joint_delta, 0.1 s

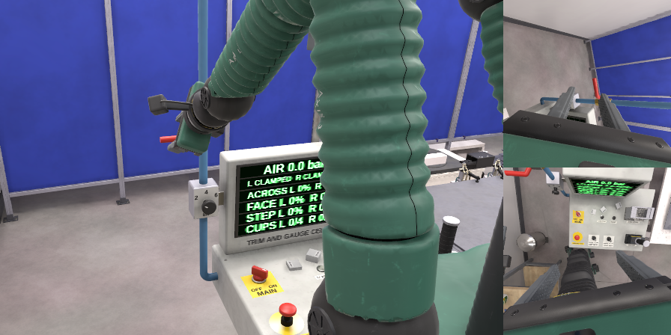R joints -2 22 -1 45 0 113 1, 485 -188 621, 0 0 -100, 0 -100 0, 110. L joints -15 9 -3 123 3 -12 62, 616 79 448, 85 -17 -50, 35 -51 78, 48. Torso joints 817. Camera -123 488 735, 72 -57 -39, -61 -79 4

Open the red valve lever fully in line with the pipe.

R500501500499500501500500 L517582527508501333564500
